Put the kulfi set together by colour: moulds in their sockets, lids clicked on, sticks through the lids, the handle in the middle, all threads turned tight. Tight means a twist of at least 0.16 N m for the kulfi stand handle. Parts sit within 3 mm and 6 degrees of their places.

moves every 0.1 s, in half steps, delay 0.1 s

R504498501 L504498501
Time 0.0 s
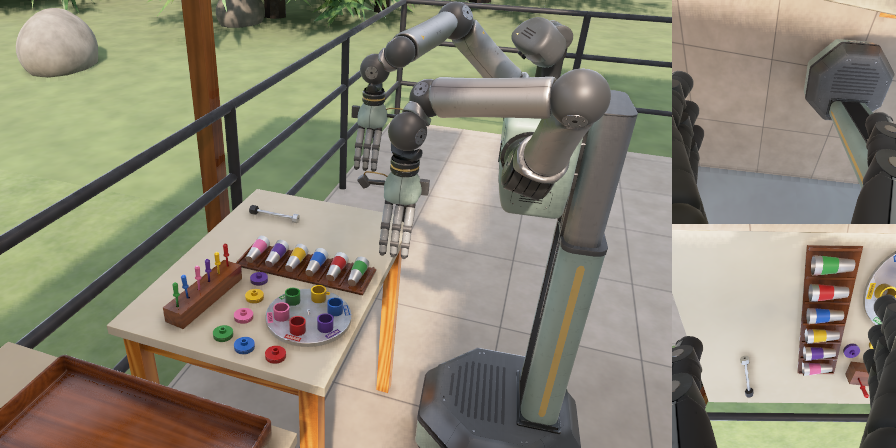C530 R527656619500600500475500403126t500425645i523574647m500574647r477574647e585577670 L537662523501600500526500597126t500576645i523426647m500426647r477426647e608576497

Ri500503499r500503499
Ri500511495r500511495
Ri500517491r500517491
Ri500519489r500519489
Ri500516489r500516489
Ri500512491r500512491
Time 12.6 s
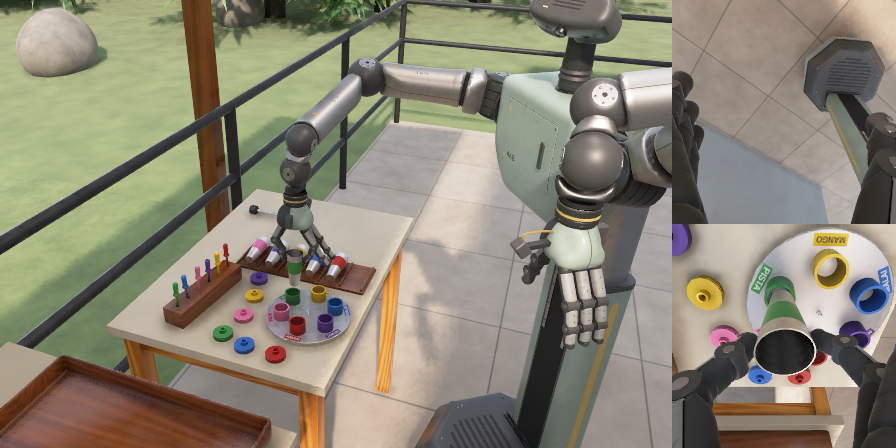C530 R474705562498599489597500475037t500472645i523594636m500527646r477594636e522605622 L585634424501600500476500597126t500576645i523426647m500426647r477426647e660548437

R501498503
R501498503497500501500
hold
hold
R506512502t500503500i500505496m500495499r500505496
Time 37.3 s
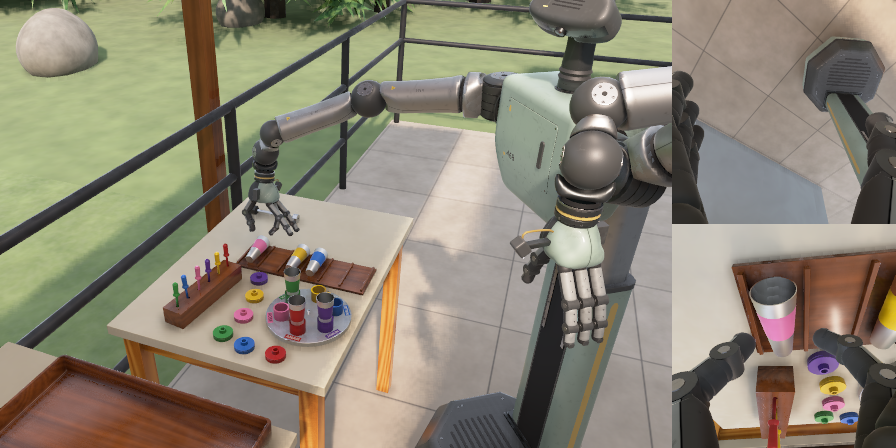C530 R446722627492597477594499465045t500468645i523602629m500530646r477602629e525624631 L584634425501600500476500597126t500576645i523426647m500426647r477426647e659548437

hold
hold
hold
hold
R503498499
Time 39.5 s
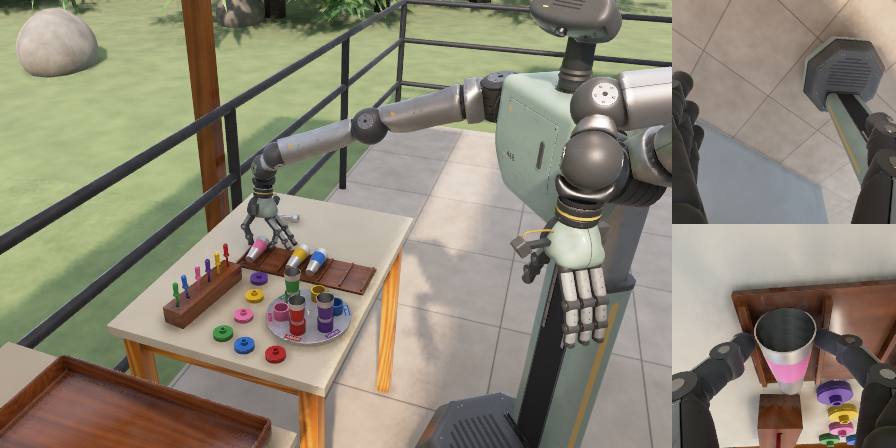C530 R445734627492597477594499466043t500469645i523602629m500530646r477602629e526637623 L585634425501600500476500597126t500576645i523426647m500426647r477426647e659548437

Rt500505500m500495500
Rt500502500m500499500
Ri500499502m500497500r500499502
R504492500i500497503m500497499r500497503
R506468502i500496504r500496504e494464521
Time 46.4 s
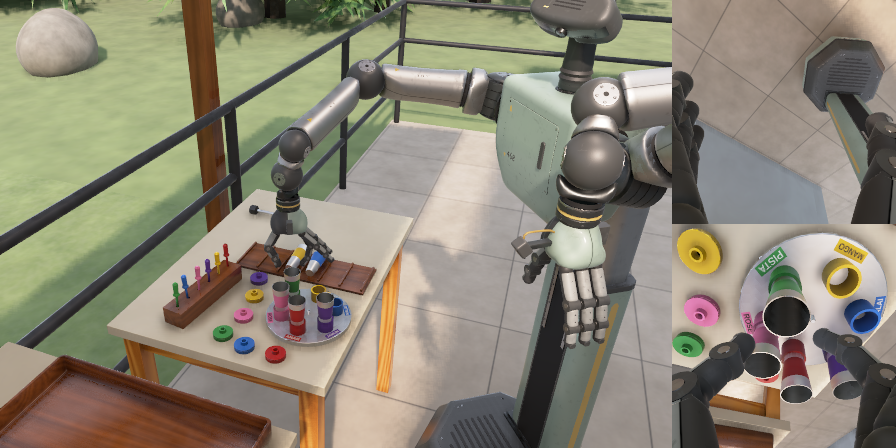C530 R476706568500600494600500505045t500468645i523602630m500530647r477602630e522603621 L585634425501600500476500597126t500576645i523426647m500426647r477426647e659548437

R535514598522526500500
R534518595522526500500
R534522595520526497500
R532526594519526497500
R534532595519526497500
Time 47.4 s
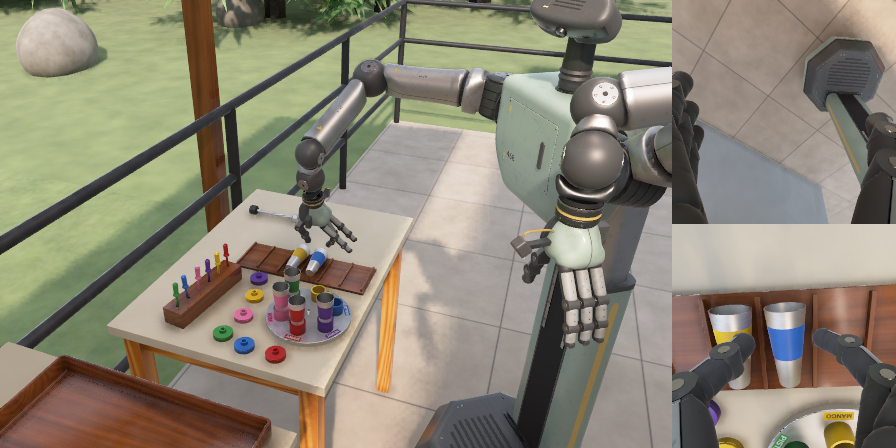C530 R490722610508597522594500466045t500468645i523602630m500530647r477602630e526610638 L585634425501600500476500597126t500576645i523426647m500426647r477426647e659548437

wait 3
R502498501
R502498501
R501498498
hold
hold
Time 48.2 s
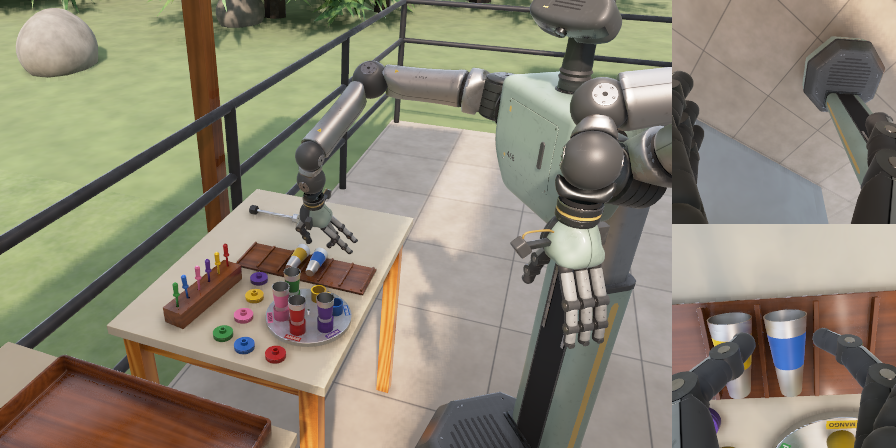C530 R490722610508597522594500466045t500468645i523602630m500530647r477602630e526610637 L585634425501600500476500597126t500576645i523426647m500426647r477426647e659548437

hold
R504516501e494504489
R504534501
R502542501
R502542501
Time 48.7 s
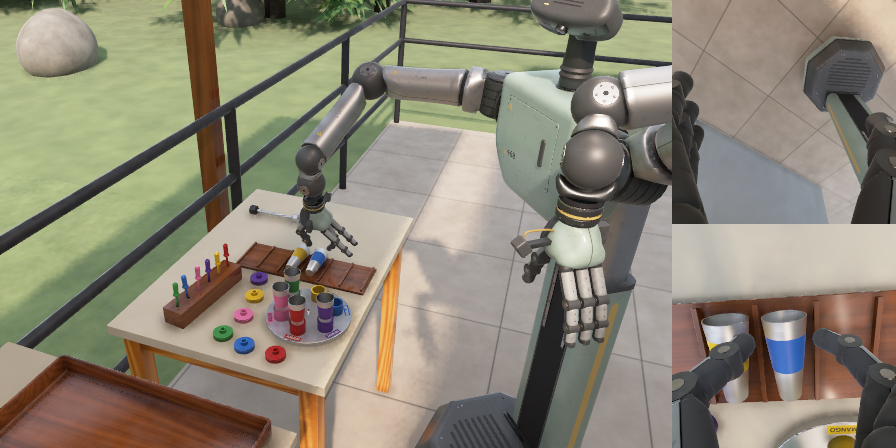C530 R490727610508597523594500466045t500468645i523602630m500530647r477602630e525613635 L585634425501600500476500597126t500576645i523426647m500426647r477426647e659548436

R502532501
R502522501
R502510501
hold
hold
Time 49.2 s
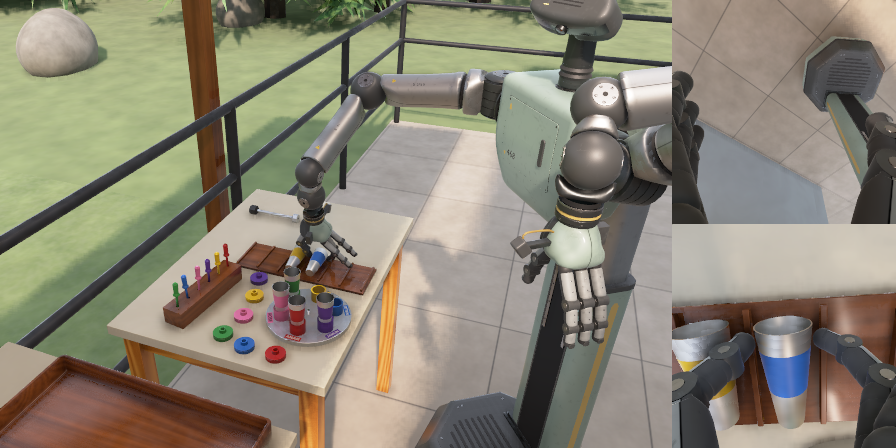C530 R490734610508597523594500466045t500468645i523602630m500530647r477602630e525616634 L585634425501600500476500597126t500576645i523426647m500426647r477426647e659548436

Rt500503500m500496500
Rt500505500m500495500
Rm500495500
Rt500505500m500495500
Rt500501500m500498499
Ri500498502m500497499r500498502
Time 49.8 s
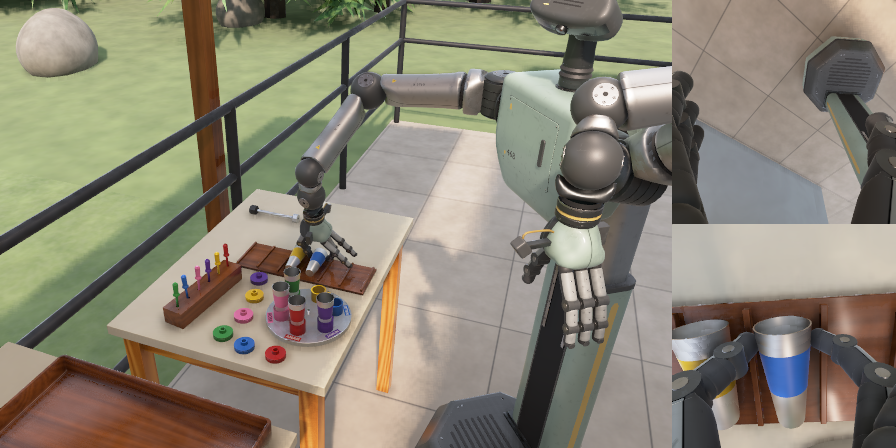C530 R490734609508597522594500466037t500472645i523602630m500527647r477602630e525616634 L585634425501600500476500597126t500576645i523426647m500426647r477426647e659548436

R502484501i500497502r500497502
R502460501
R502432501i500498502r500498502
R503412503i500498502r500498502
R503414499
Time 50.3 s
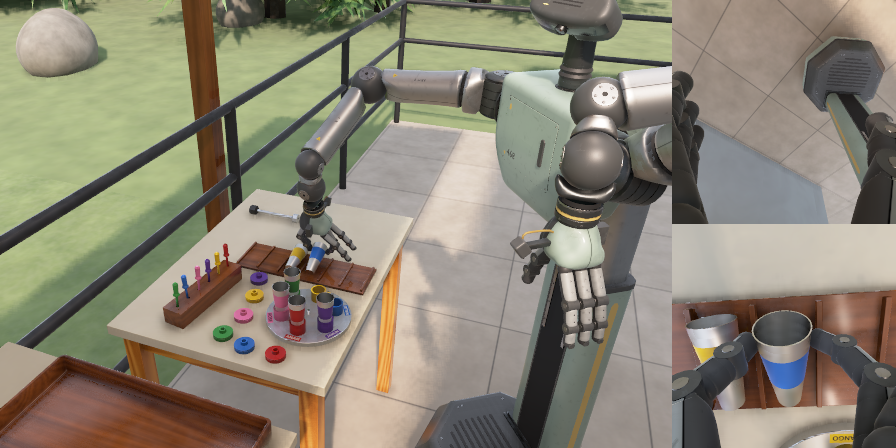C530 R490720609508597522594500466037t500471645i523599632m500526647r477599632e526609638 L585634425501600500476500597126t500576645i523426647m500426647r477426647e659548436

R504430495i500499501m500498500r500499501
R507450477496498500500
R512464449490498503500
R517474423488496504500t500502499i500501499m500497499r500501499e495486485
R523480410485496505500e492486476
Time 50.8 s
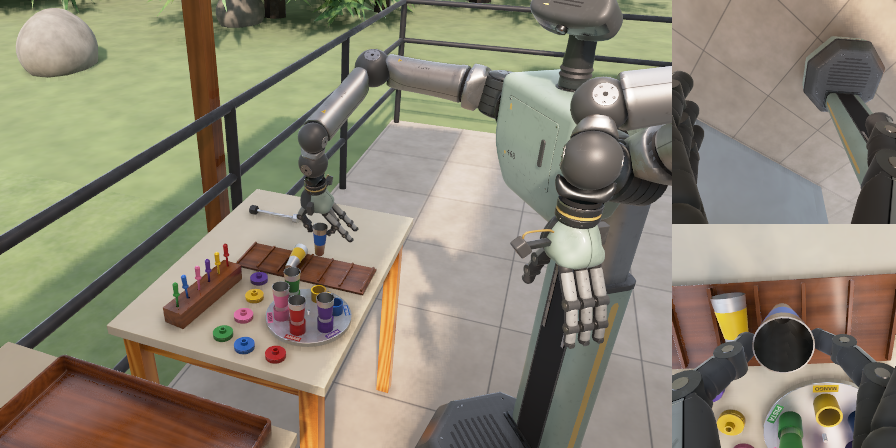C530 R492707599505598517595500468037t500471645i523598633m500526647r477598633e527602639 L585634425501600500476500597126t500576645i523426647m500426647r477426647e659548436

R525484404483496504500
R525488404481496505500
R522492406481496505500
R522494406481496505500
R523494404481496505500
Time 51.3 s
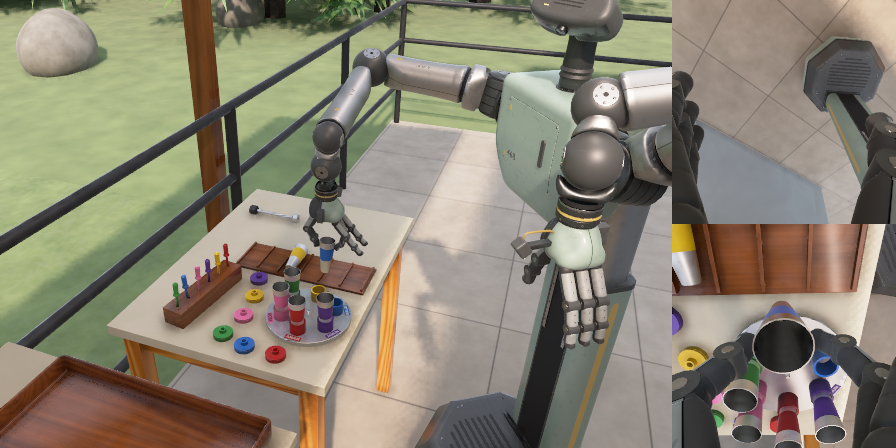C530 R498704574501600502596500471037t500471644i523597634m500526646r477597634e525602633 L585634425501600500476500597126t500576645i523426647m500426647r477426647e659548436

R523496404483496504500
R520496416486496503500e489506461
R518500432488496504500e492504471
R512500458
R507500483496500500500
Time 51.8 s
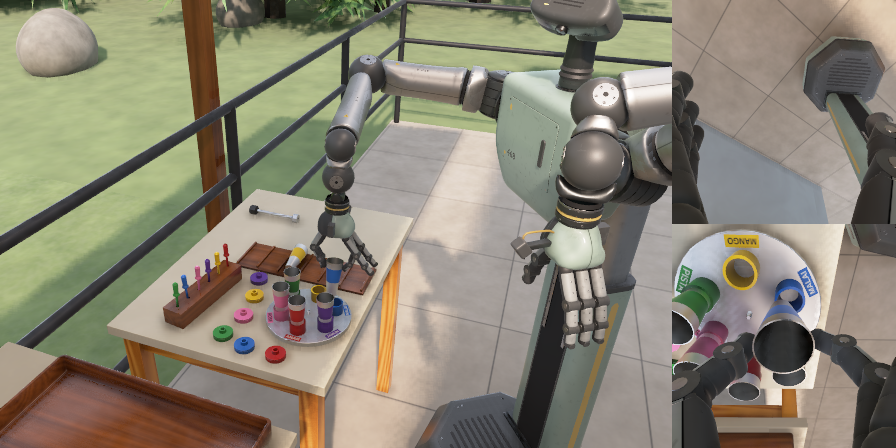C530 R503704551497599489597500475037t500471644i523597634m500526646r477597634e522604625 L585634424501600500476500597126t500576645i523426647m500426647r477426647e659548436

hold
hold
hold
hold
R506510513t500503500m500495499
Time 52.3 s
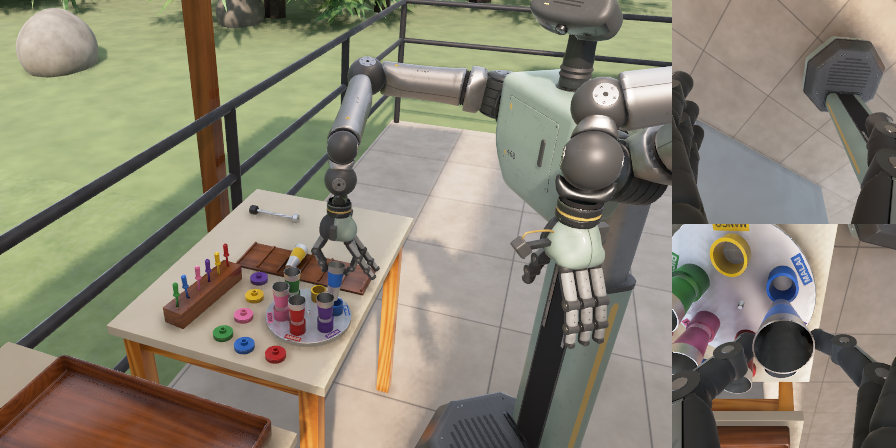C530 R503704550497599488597500474037t500471644i523597634m500526646r477597634e522604625 L585634425501600500476500597126t500576645i523426647m500426647r477426647e659548436

R511520521t500505499i500500499m500492498r500500499
R511526521t500506499i500498501r500498501
R506528513502500501500i500497502m500492498r500497502
R500524500508500497500i500499501r500499501
R496520488516500491500i500501500r500501500
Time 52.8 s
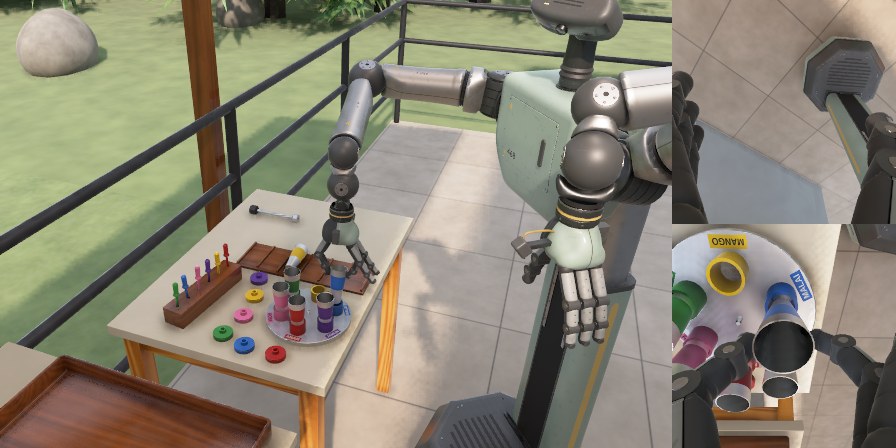C530 R504711553498600490597499474036t500472645i523590639m500525646r477590639e522608625 L585634425501600500476500597126t500576645i523426647m500426647r477426647e659548436

R492518482521500489500
R491516479523500490500
R494516487518500492500i500498501r500498501
R498516495
R502510501503500499500i500496502r500496502
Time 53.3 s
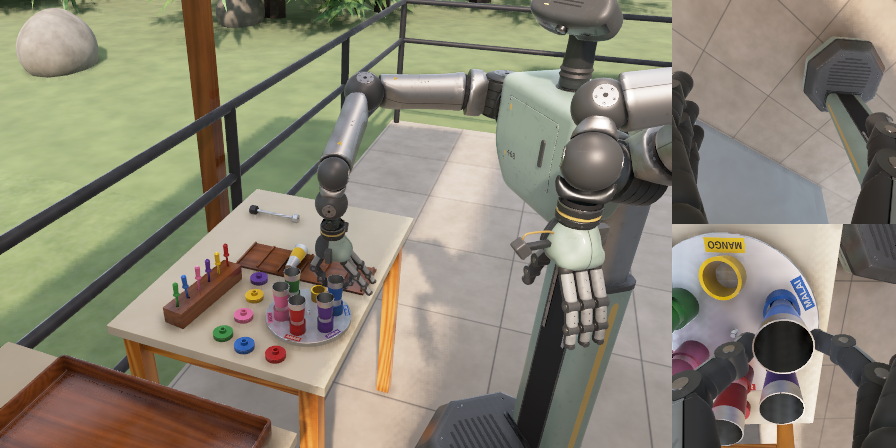C530 R502716549506600507596496474036t500472645i523590639m500525646r477590639e520610606 L585634424501600500476500597126t500576645i523426647m500426647r477426647e659548436

Ri500496502r500496502
R501498503i500496502r500496502
Ri500495502r500495502
hold
hold
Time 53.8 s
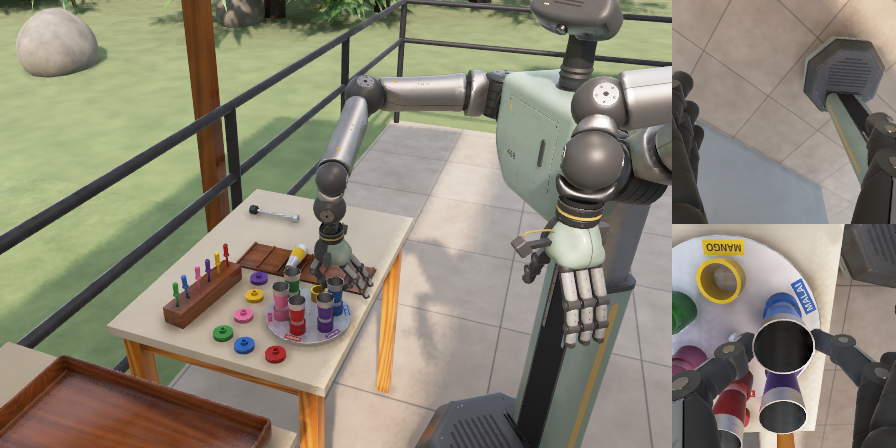C530 R502717549507599507596495474036t500472645i523583642m500525646r477583642e520611605 L585634424501600500476500597126t500576645i523426647m500426647r477426647e659548436

Rt500503499i500501500m500496499r500501500
Rt500499500i500502499m500499500r500502499
Rm500501500
Rt500499500
Rt500499500m500501500
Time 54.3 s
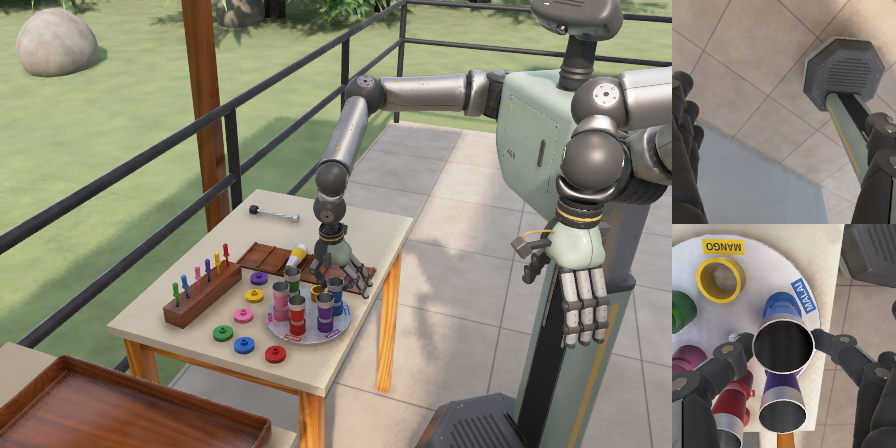C530 R502717549507600507596495474038t500471645i523584642m500527646r477584642e520610606 L585634425501600500476500597126t500576645i523426647m500426647r477426647e659548436

Rt500499500m500501500
Rt500497500m500503500
hold
Rt500498500i500507496r500507496
Ri500513492m500502500r500513492
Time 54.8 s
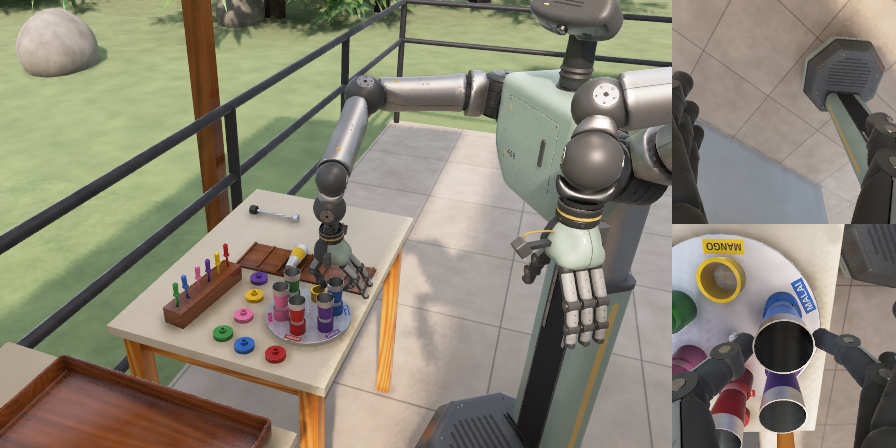C530 R502717549507600507596495474044t500468645i523585641m500530647r477585641e520610606 L585634424501600500476500597126t500576645i523426647m500426647r477426647e659548436

R501490503i500514491m500501500r500514491
R500474504i500511492r500511492
R493468523
R484476552499502502500i500504497r500504497
R473490575497504503500
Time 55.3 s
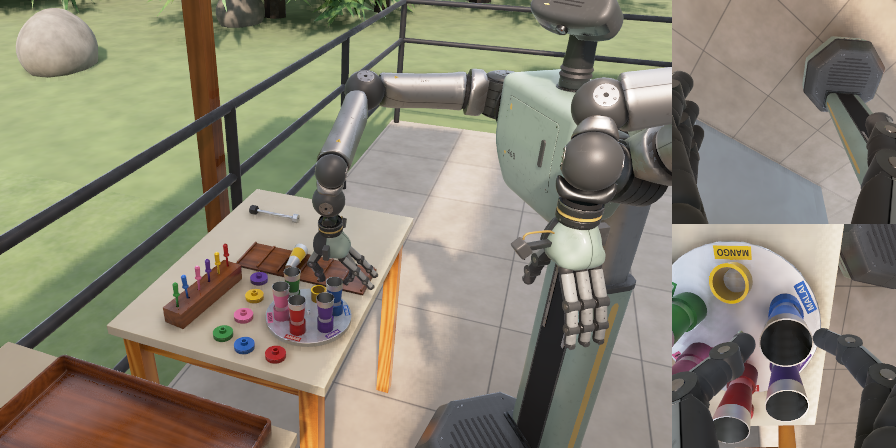C530 R500711554506600507596496474045t500468645i523601630m500531647r477601630e520607611 L585634424501600500476500597126t500576645i523426647m500426647r477426647e659548436

R467500590i500501499r500501499e506492571
R464506597497504501500e510492568
R466510598497506503500e514500568
R466514596497504503500i500501499r500501499e516506569
R464516596497504503500e517506560
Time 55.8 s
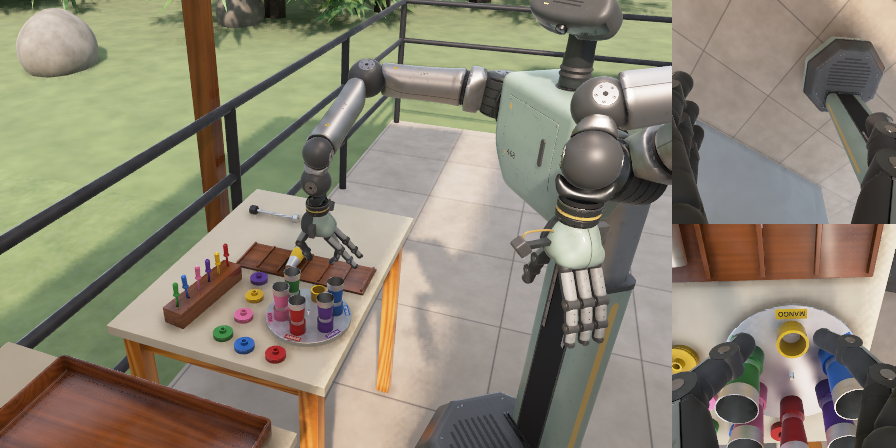C530 R489714582504600503595497470045t500468645i523602629m500531647r477602629e524606631 L585634425501600500476500597126t500576645i523426647m500426647r477426647e659548436

R464514597497506503500e518502559
R464516597496506505500
R466520596
R465520594499504504500
R469518584497504503500
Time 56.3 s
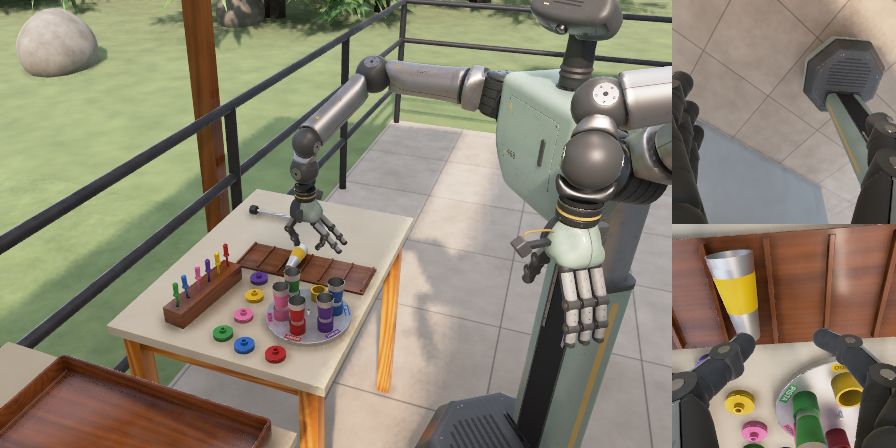C530 R479720608501600500594499465045t500468645i523602629m500531647r477602629e529608645 L585634425501600500476500597126t500576645i523426647m500426647r477426647e659548436

R475516568
R485510544499502502500
R495502519
hold
hold
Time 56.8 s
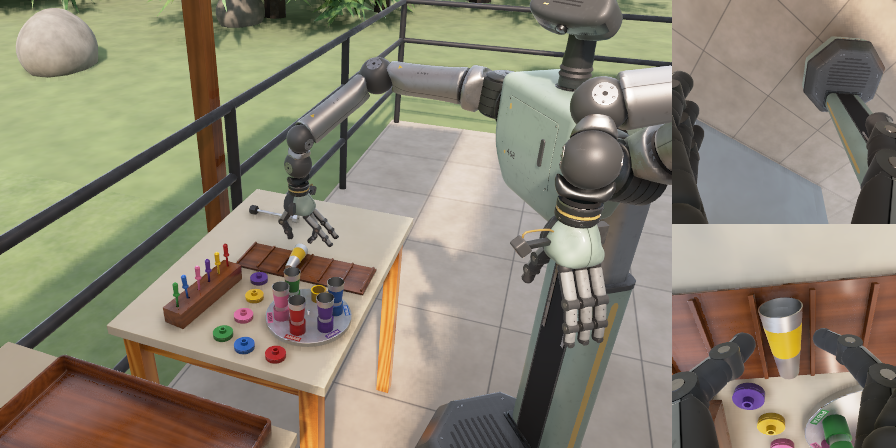C530 R476721616500600500593500464045t500468645i523602629m500531647r477602629e531610649 L585634425501600500476500597126t500576645i523426647m500426647r477426647e659548436

hold
hold
R499518497500496500500
R497536497500494500500
R497544497
R498542499499498502500
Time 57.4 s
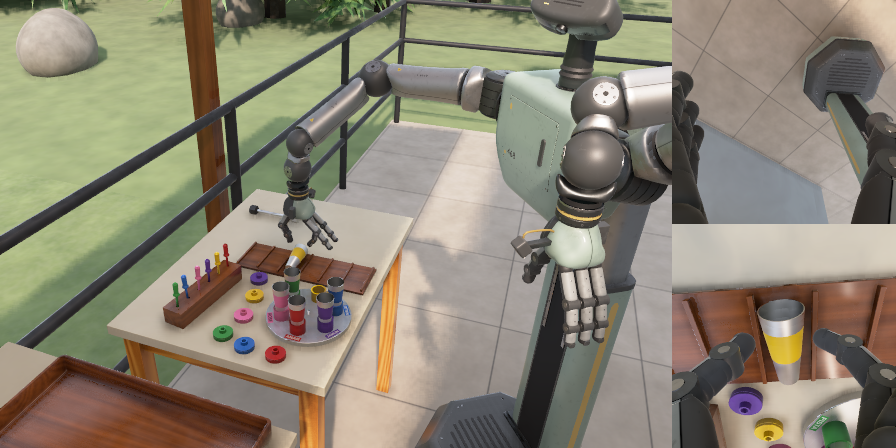C530 R475727616501600500594499467045t500468645i523602629m500531647r477602629e529614646 L585634425501600500476500597126t500576645i523426647m500426647r477426647e659548436

R502534501
R504524501
hold
hold
R500498500
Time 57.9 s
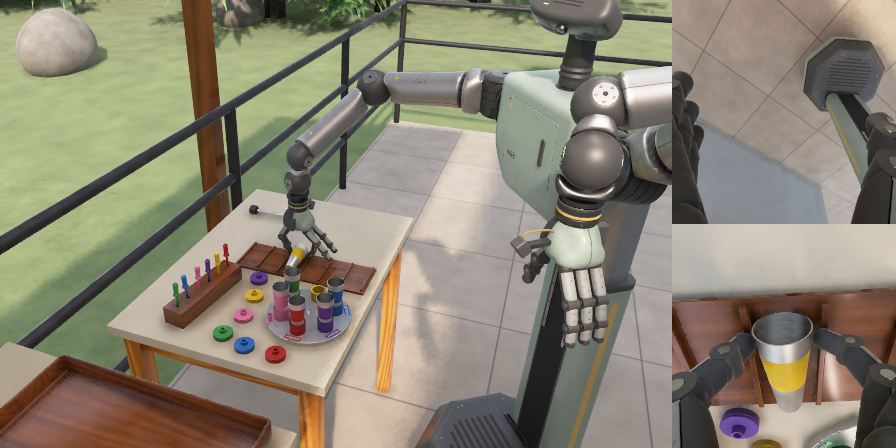C530 R475734615500600499595500467045t500468645i523602629m500531647r477602629e529617645 L585634425501600500476500597126t500576645i523426647m500426647r477426647e659548436

hold
Rt500501500m500498500
Rt500505500m500495500
R504498501
Rm500495500
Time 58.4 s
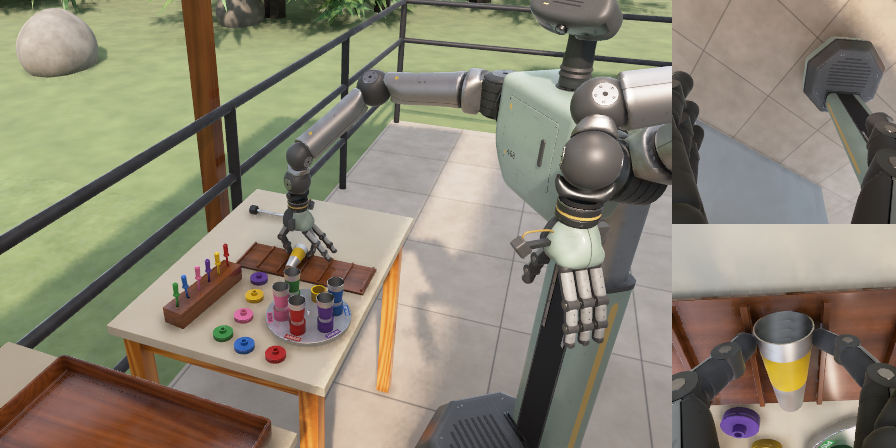C530 R475734615500600499595500467038t500471645i523602629m500527647r477602629e529617645 L585634425501600500476500597126t500576645i523426647m500426647r477426647e659548436

Rt500504500m500495500
Rt500501500i500499501m500497499r500499501
R502494501i500497503m500498499r500497503
R502470501i500496503r500496503e497478501
R502442501
R502416501
